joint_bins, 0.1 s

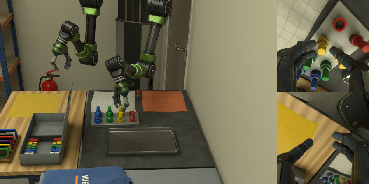R joints -3 6 140 -22 -109 -161, 440 -243 988, 0 0 -100, -86 51 0, 40, tips 0 -29 145, 12 28 146, -12 28 146. L joints -11 16 105 -35 -102 -125, 560 185 884, -3 -4 -100, 54 84 -5, 28, tips 0 23 146, 12 -22 147, -12 -22 147. Torso joints 577. Base. Camera 2124 862 1868, -83 -31 -46, -36 93 2

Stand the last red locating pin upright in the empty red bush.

128 128 128 128 128 128 80 128 128 128 128 128 128 128 128 128 128 131 132 127 122 124 58 128 128 128 128 128 128 128 128 128 128 128 128 128
